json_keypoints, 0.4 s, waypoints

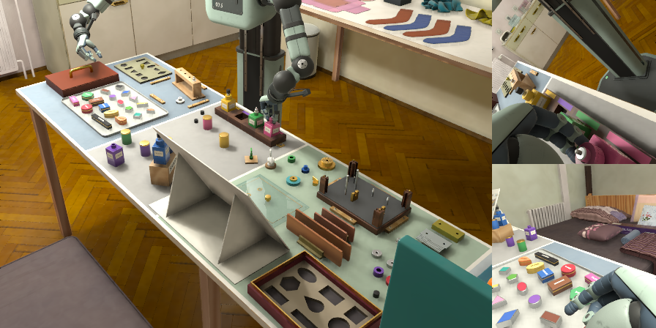R 436 -432 117, -15 80 -58, 98 17 -2, 14, tips 12 21 104, 13 58 106, 5 37 62, -9 34 55. L 414 386 82, 0 1 -100, 49 87 1, 16, tips 13 -24 104, 20 -54 105, 5 -50 105, -9 -36 47. Base. Camera 1749 1196 942, -69 -47 -56, -57 82 0
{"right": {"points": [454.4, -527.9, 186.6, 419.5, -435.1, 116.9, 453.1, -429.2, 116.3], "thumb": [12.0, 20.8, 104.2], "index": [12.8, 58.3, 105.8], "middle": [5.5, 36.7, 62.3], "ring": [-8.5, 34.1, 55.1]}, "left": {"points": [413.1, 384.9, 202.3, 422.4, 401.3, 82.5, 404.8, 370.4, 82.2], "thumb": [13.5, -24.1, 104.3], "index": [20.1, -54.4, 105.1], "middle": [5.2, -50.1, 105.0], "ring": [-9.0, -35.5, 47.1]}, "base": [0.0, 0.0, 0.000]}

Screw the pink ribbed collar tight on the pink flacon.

{"right": {"points": [454.3, -528.2, 186.5, 419.6, -435.2, 116.9, 452.8, -429.5, 116.2], "thumb": [12.2, 21.0, 104.2], "index": [12.2, 57.7, 105.0], "middle": [5.4, 36.8, 62.5], "ring": [-8.5, 34.1, 55.2]}, "left": {"points": [413.7, 383.7, 202.3, 422.7, 391.6, 82.4, 405.0, 378.2, 82.2], "thumb": [13.6, -25.0, 104.3], "index": [20.1, -54.5, 105.1], "ring": [-8.5, -35.1, 47.5]}}
